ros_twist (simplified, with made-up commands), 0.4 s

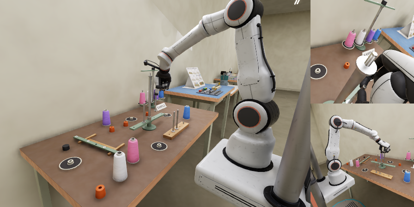R 664 -162 226, 12 10 -99, 58 -81 -1, 0, tips 24 52 154, 26 78 157, 9 64 89, -15 61 79, -31 59 72. Base. Camera -11 640 458, 62 -73 -27, -76 -65 3

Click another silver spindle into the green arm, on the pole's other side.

twist: {linear: {x: 0.038, y: -0.017, z: -0.067}, angular: {x: -0.01, y: 0.01, z: 0.55}}
gripper: {position: 0.000}
thumb: {thumb_x: 0.000, thumb_y: 0.000, thumb_z: 0.000}
index: {index_x: 0.000, index_y: 0.000, index_z: 0.000}
middle: {middle_x: 0.000, middle_y: 0.000, middle_z: 0.000}
ring: {ring_x: 0.000, ring_y: 0.000, ring_z: 0.000}
little: {little_x: 0.000, little_y: 0.000, little_z: 0.000}
cmd_vel: {linear: {x: 0.000, y: 0.000}, angular: {z: 0.000}}
